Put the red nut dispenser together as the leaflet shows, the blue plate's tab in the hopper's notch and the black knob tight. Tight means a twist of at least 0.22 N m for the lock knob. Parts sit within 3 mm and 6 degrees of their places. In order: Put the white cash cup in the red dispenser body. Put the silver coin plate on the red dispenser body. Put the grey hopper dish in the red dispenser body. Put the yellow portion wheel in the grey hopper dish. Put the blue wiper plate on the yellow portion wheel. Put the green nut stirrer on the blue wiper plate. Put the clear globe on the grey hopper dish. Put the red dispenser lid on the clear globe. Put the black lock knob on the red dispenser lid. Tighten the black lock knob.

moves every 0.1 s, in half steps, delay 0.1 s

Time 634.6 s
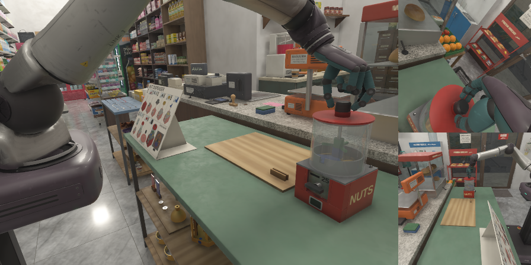C518 R581531384500600500579500438032t515523624i523570625m506570625r490540566l478539560e493463340

R498498499500520500500t500503500i500495500m501495500
R498498499500536500500t500504500i500495500m501495500
R499498502500546500500t500499500i500499500m500497500
R497498500500552500500t501511498i499495499m499495498r500500499l501501499
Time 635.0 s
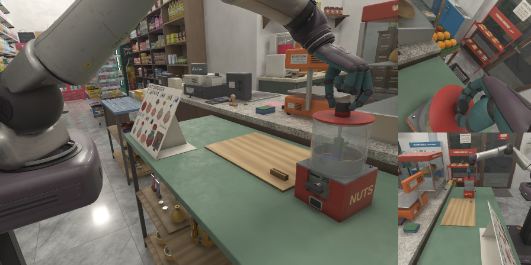C518 R582531384500600500570500429027t514524625i524566626m507566626r490540566l478539560e494464343

R497500500500552500500t504522493i499490496m499490495r500500497l501501497
R497498500500554500500t505531489i498486495m499486493
R497498500498554499500i498486495r500500497
R496498499498554499500t508529490i498486496m499484494r500500497l500500498
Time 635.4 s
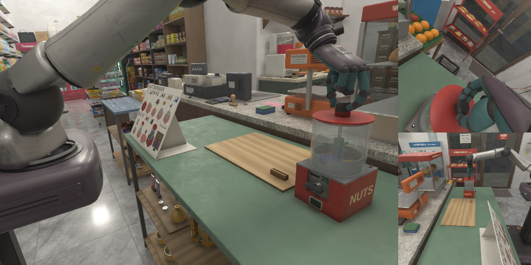C518 R582531384500600500547500412024t511527624i524564625m506566625r490540564l479540557e497468351

R496498499500554500500m499483493l500500498
R496498499500552500500t511528490r500500497l500500498
R496498499500538500500t512528490r500500497l501501498
hold
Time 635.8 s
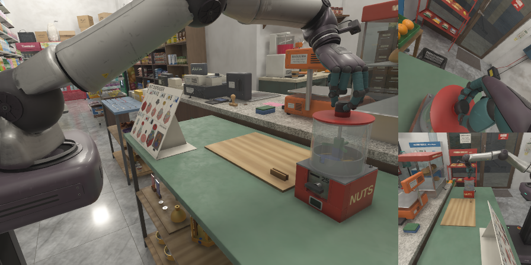C518 R582531384500600500519500402022t509528623i525563625m505566625r490540561l479540555e500475360

Rt514528490i496487495r500501497l500501498
hold
hold
Rt515529489i496486495r500501498l500501498
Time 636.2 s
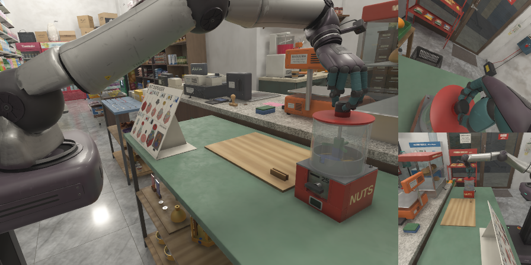C518 R582531384500600500514500401022t510528624i525563625m505566625r490541558l479541552e501477362

hold
hold
Rt507515496i498493498m500491497l500500501
R496498499500498500500t499500500i501500500m500499500r500500501
Rt499498500i500502500m500502500l500499501
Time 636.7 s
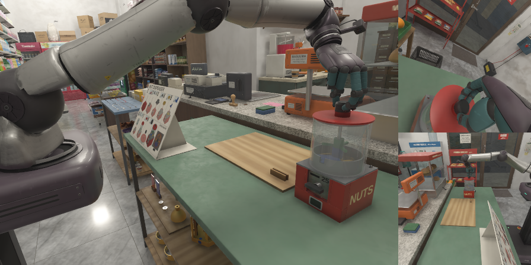C518 R582531384500600500514500401023t512527624i525564625m505566625r490542556l478542551e501477362

Rt499496500i500504500m500504500
Rt501495500i499506500m500506500r500499502l501499502
Rt503496500i499506500m501505500r500500504l501499504
Rt504498501i499504500m501501500r500499503l500499503
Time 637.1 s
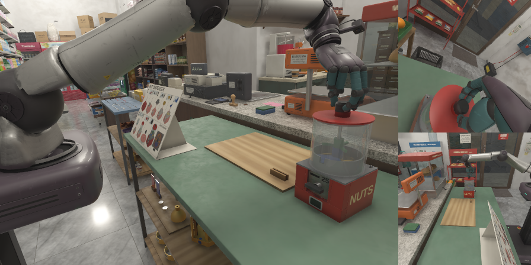C518 R581531384500600500515500401031t510523624i525568625m505570626r490541557l478541552e501477362

Ri499501500r500499506
Rt502501500l500500502
Rt501501500
R498498499t501497500i500504500m500504500
